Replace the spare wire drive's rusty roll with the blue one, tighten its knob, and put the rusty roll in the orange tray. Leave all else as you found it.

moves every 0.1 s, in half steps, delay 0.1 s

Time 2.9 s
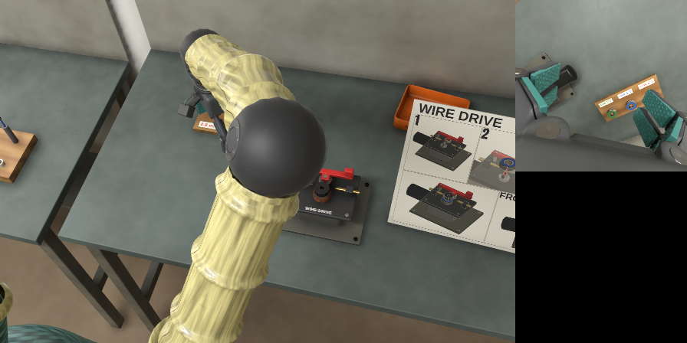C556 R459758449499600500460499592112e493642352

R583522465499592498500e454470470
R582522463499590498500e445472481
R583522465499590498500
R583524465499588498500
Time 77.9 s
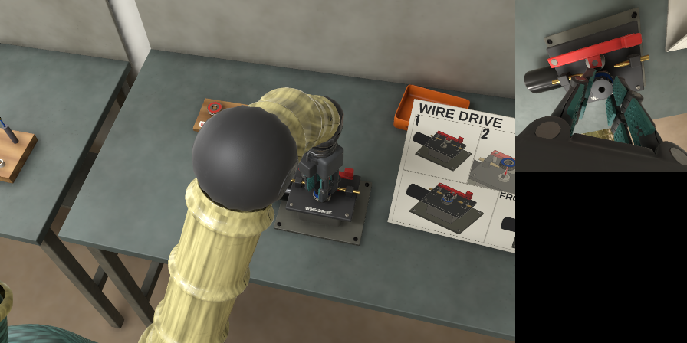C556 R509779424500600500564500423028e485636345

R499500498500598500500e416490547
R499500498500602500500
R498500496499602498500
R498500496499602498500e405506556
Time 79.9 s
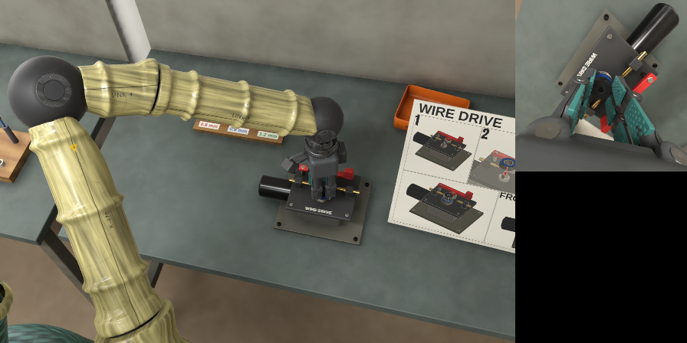C556 R510779424500600501498499600027e407665399

R498502495497602499500
R498504495497602499500e468562536
R498504495498602501500
R498504495498604501500e475560533
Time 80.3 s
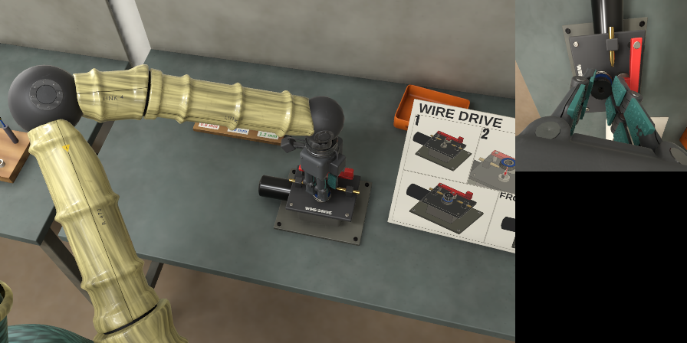C556 R510779424500600501568499573027e399678407

R498504495498604501500
R498504495497596499500e481554526
R498504495497560499500
hold
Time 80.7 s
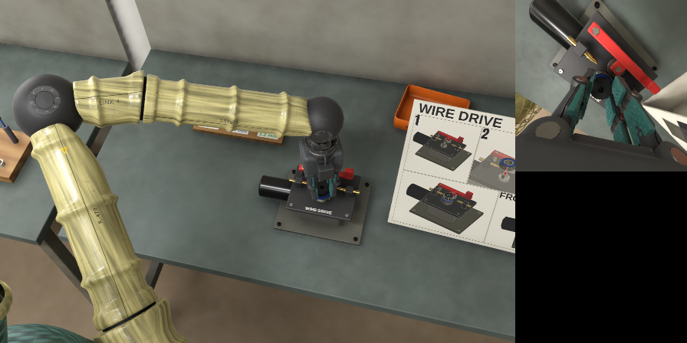C556 R510779424500600501599500511027e395689413

R498504495498504501500
hold
R500500500500500500500
hold
hold
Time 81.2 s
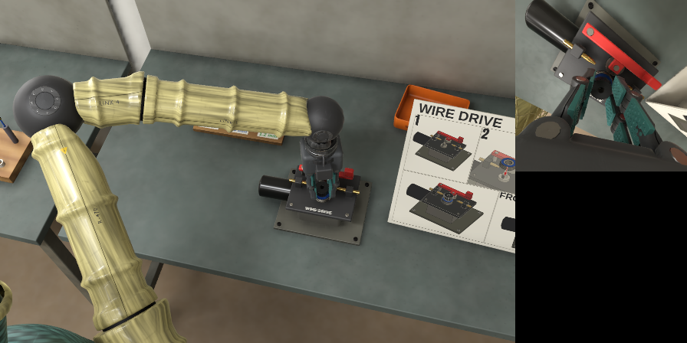C556 R510779424500600501600500507027e394690413

hold
R499500498500500500513
hold
hold
hold
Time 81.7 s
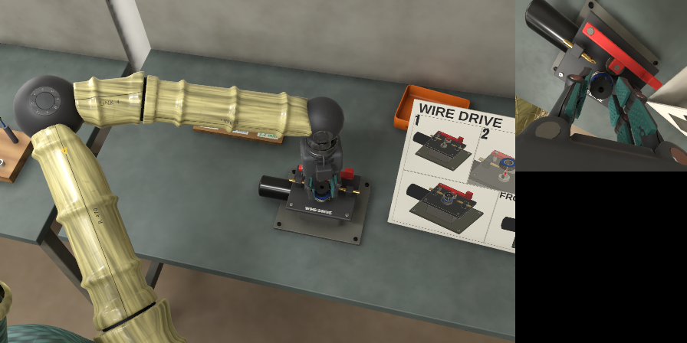C556 R510779424500600501600500507040e394690413

R500498500500496500500
R499500498498466501500
R498502496498426501500e511468486
R498500496500404500500
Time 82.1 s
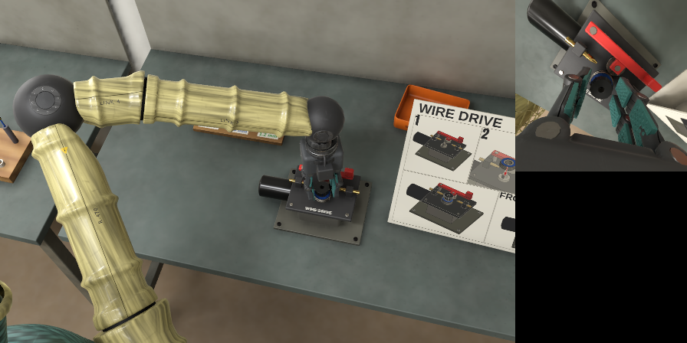C556 R510779424500600500598500518040e395688413

R499500498500398500500e519452474
R499498498500398500500
R500500500500400500500e526448471
R498498501501400502500
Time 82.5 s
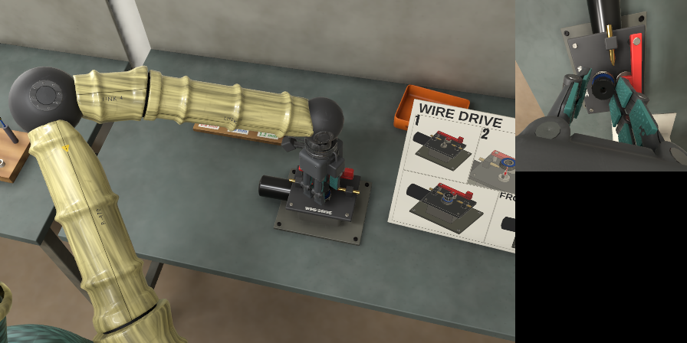C556 R510780423500600500560500580040e399678407

R498498501499400503500e534446467
R500498500500400500500
R500498500500398500500e537446461
R500498500500398500500
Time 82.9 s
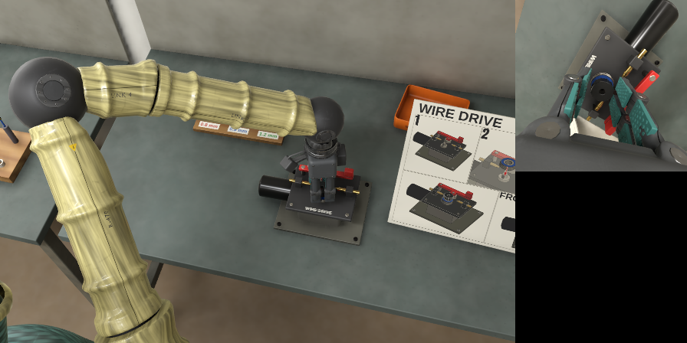C556 R510780424499600500487500599040e407666400

R500498500500400500500e548446456
R500498500500400500500
R500498500501400502500e557448452
R500498500501400502500
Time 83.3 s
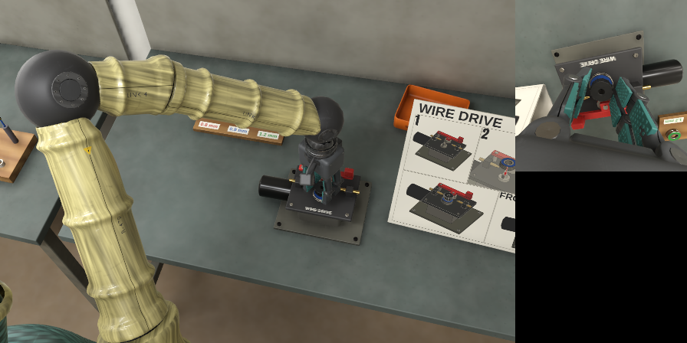C556 R510780424500600500421500562040e418653390

R500500500500400500500
R500498500500400500500e569456445
R499498498500400500500
R498498501500400500500e574464445
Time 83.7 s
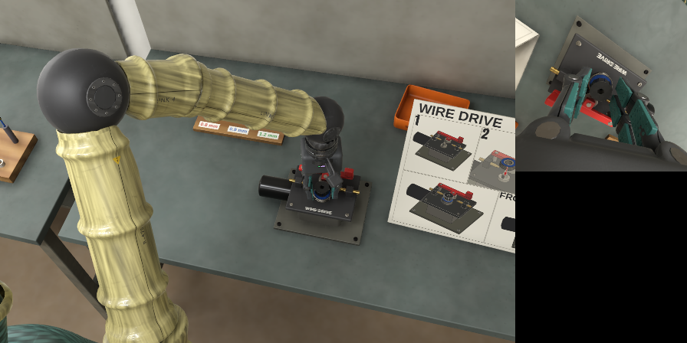C556 R510780424500600500401500490040e432643378

R498500501501400502500e576470446
R500500500501400502500
R500500500500400500500e581480446
R499498498500400500500e577484448
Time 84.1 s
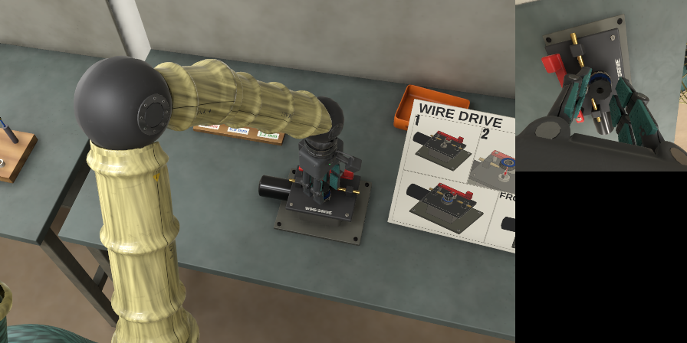C556 R510780424499600500436499423040e450636366

R497498499500400500500
R500498500501400502500e582494448
R502500499501400502500
R500500500500400500500
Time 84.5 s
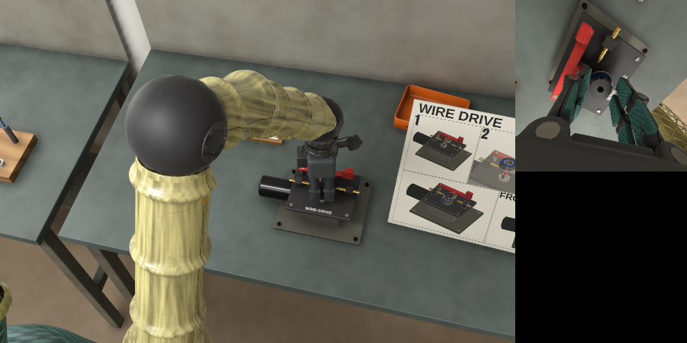C556 R510780423500600500508500400040e467634355

R498500501500404500500
R498498501500436500500e554508469
R500498500500476500500
R498498501500496500500
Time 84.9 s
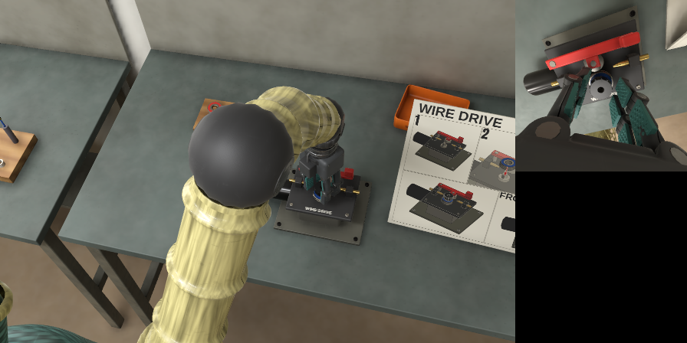C556 R510780424500600500568500426040e484636345

R497500499
hold
hold
R498498501500500500460
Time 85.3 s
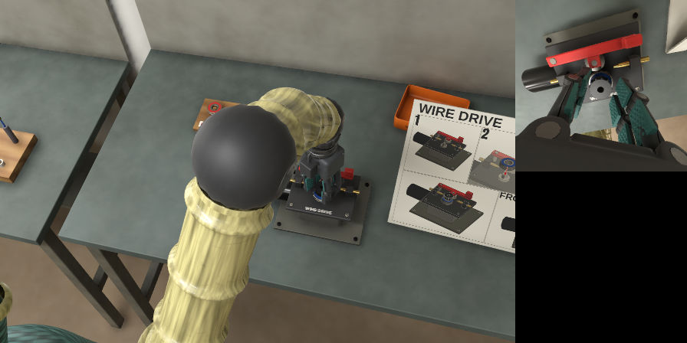C556 R510780423500600500569500428040e484636345

hold
hold
hold
R499500498500516500500
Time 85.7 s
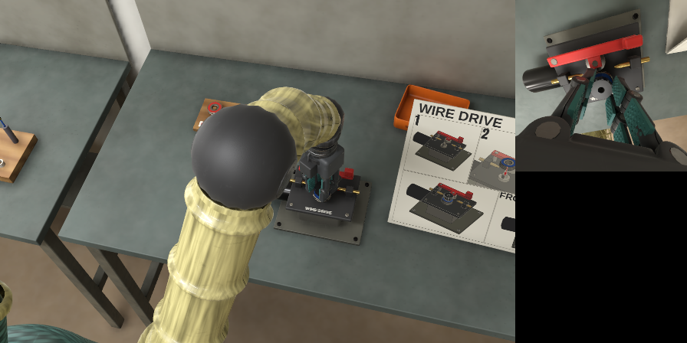C556 R510780424500600500569500428027e484636345

R499500498500556500500e449490528
R499500498500588500500
R499500498499600498500
R499500498499602498500e407498555
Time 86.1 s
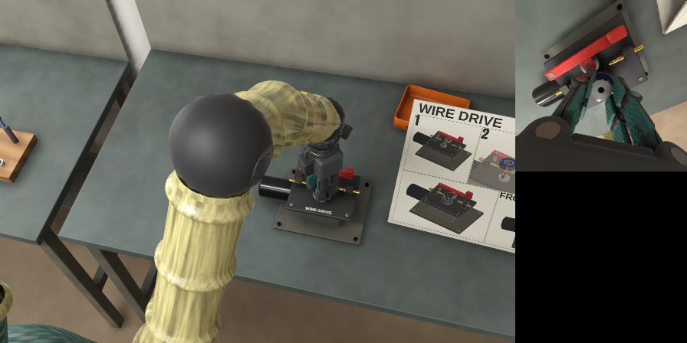C556 R510780424499600500538501408027e476634350

R499500498499602498500
R499500498499602498500
R498502496499602498500e405514561
R498502496497602499500
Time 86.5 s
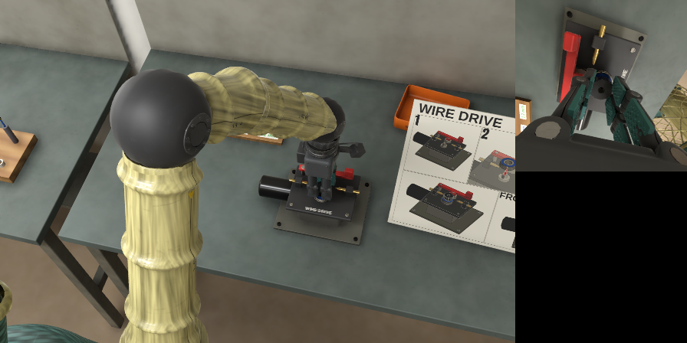C556 R510780424499600501463501407027e458635360

R498502496497602499500
R498502496497602499500e408532564
R498502496497602499500
R498502496497602499500
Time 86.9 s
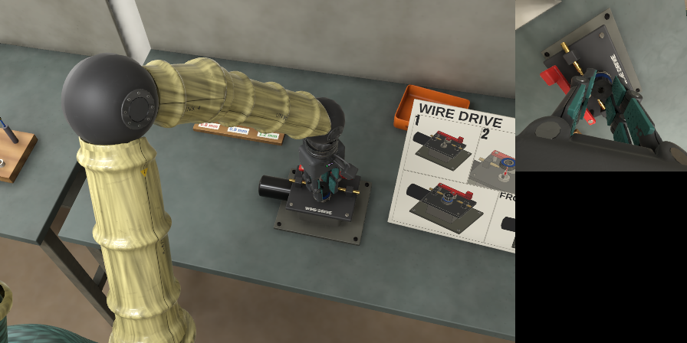C556 R510780424499600502409500459027e440639372

R498502496497602499500e418550566
R498502496497602499500
R498502496497602499500e427558562
R498502496498602501500
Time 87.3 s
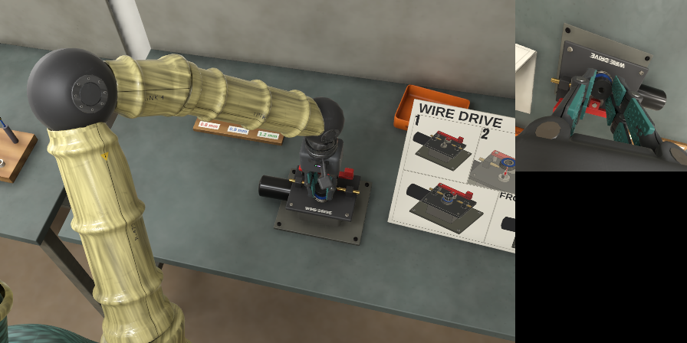C556 R510780424500600501406499535027e423648385

R498502496498602501500e438564557
R498502496498602501500
R497502497497602499500e448564550
R498502495497602499500
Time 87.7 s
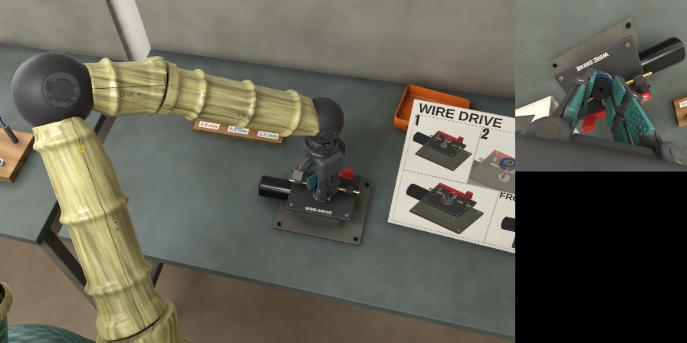C556 R510779424500600501457499590027e411661396

R498502495498604501500e458564543
R498502495498604501500
R498504495497602499500e466562537
R498504495497602499500
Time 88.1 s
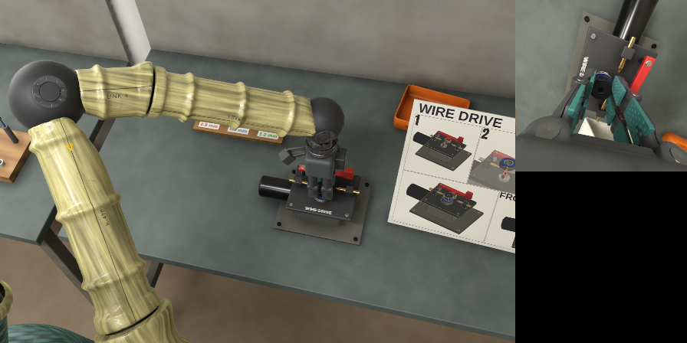C556 R510779424500600501533499594027e402673404

R498504495497602499500e473560532
R498504495498602501500e475562531
R498504495498602501500
R498504495498586501500e484546523
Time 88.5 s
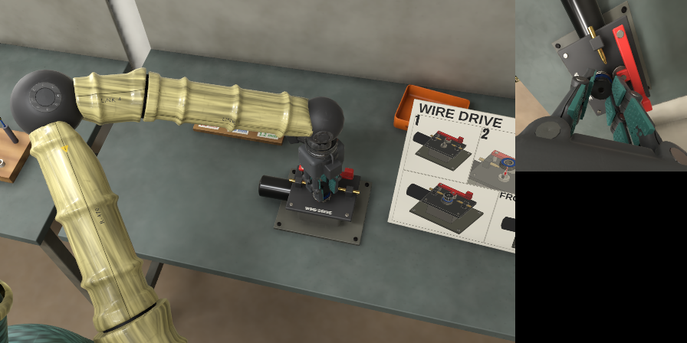C556 R510779424500600501589499545027e396685411

R498504495498546501500
R498504495498514501500
hold
hold
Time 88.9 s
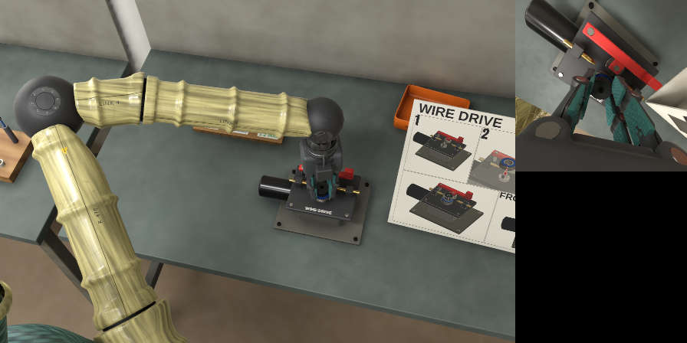C556 R510779424500600501600500507026e394691414

R500500500500500500500
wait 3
R499500498500500500514
hold
hold
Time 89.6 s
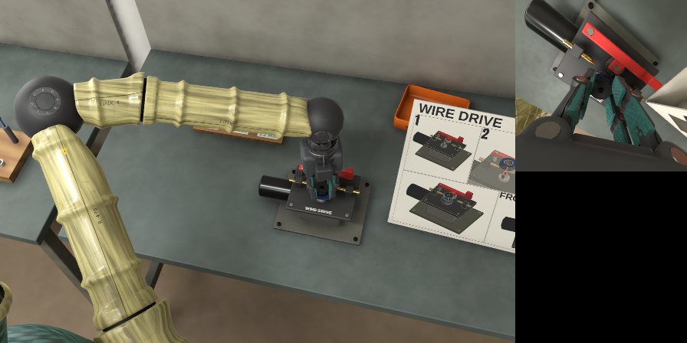C556 R510779424500600501600500507030e394691414

R500498500
R500498500498490501500
R499502498498454501500e506482493
R497504497498418501500
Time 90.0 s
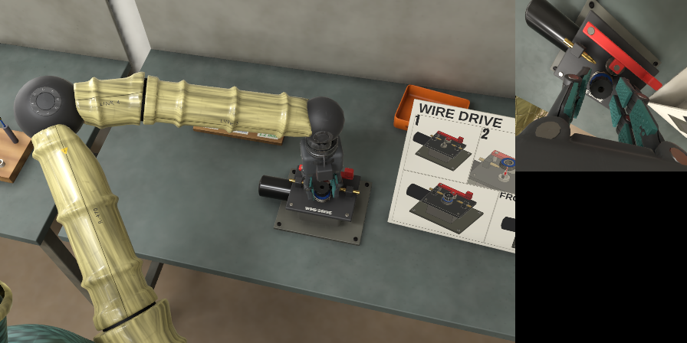C556 R510779424500600501600500510041e395690414

R497500497500402500500e515452476
R499498498500398500500
R495498504501396502500e522448470
R496498502500398500500
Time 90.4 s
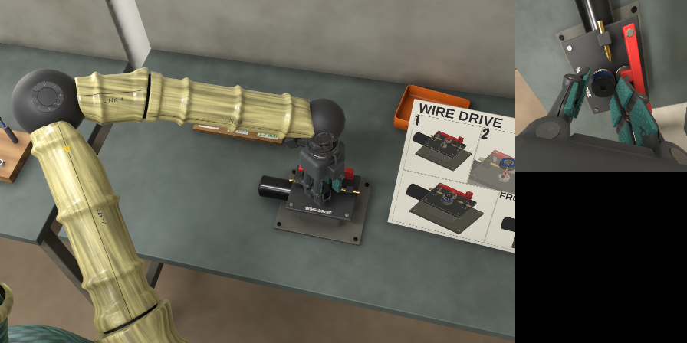C556 R510780423500600500571500571041e398681409

R500498500500400500500e527446468
R501498497501400502500e534446467
R500500500501398502500
R498500501500398500500e541444460
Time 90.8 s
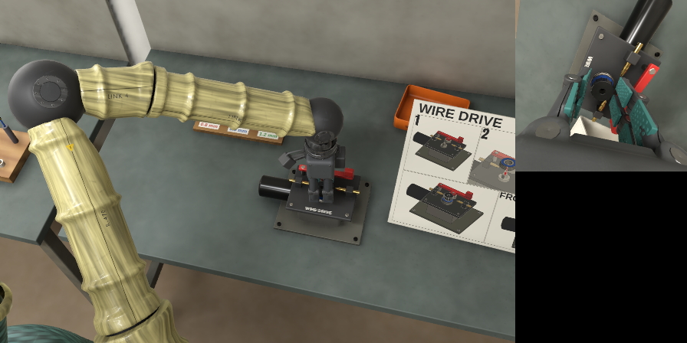C556 R510780423500600500501500600041e404669402

R500498500500400500500
R498498501500400500500e546446457
R500498500500400500500
R500498500500400500500e557448450
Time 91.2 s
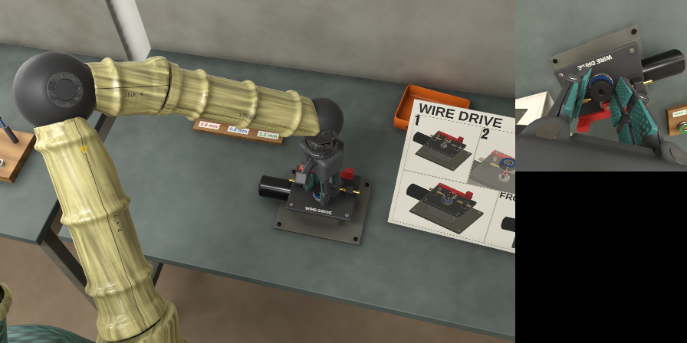C556 R510780424500600500431500572041e414657393

R500498500500398500500
R500498500500398500500e567452448
R500498500500400500500
R500500500500400500500e574460445
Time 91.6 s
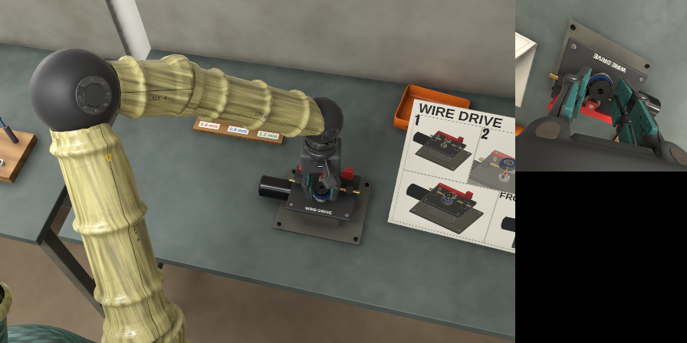C556 R510780424500600500400500502041e428645381

R499500498500400500500
R500498500501400502500e576470446
R498498501501400502500
R498500501500400500500
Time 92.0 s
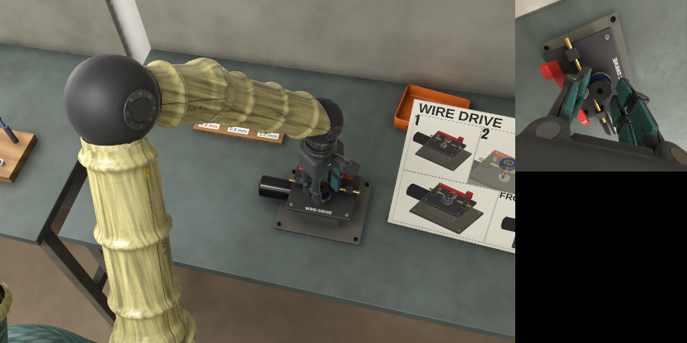C556 R510780424500600500427500432041e445638369

R500498500500400500500
R499498498500402500500e578490449
R499500498500402500500
R498500501500400500500e581500450
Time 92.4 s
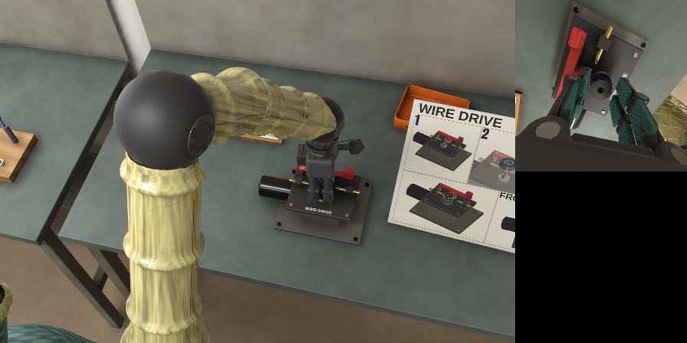C556 R510780424500600500495500400041e463634358

R500498500500400500500
R500498500500410500500e574508456
R500500500500448500500
R498500501500484500500
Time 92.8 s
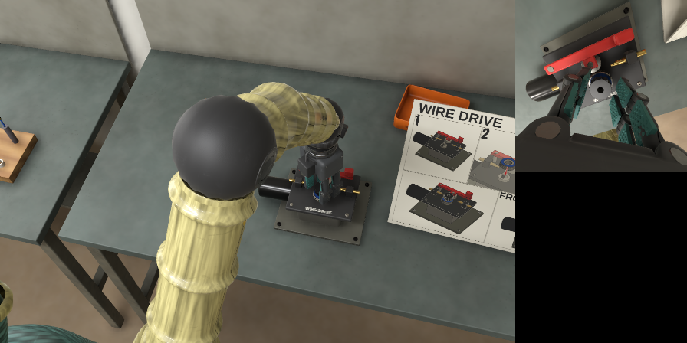C556 R510780424500600500564500423041e481635347

hold
hold
hold
R500500500500500500460
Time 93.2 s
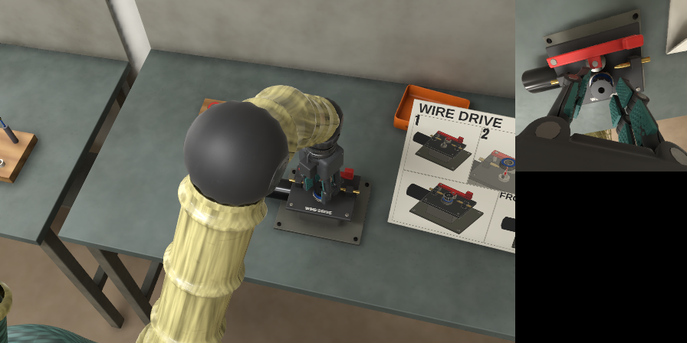C556 R510780424500600500569500428041e482636346

hold
hold
hold
hold
